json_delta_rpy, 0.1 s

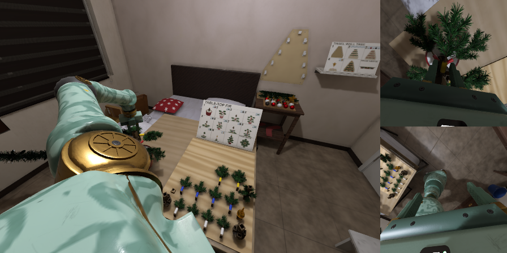R 337 -235 544, 0 0 -100, 0 -100 0, 110. L 130 771 234, -4 1 -100, 99 -14 -4, 28. Base. Head 59 36. Camera 77 75 731, 42 69 -59, 85 -52 0

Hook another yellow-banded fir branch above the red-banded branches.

{"left": {"position": {"x": 0.9, "y": -0.5, "z": 6.0}}}
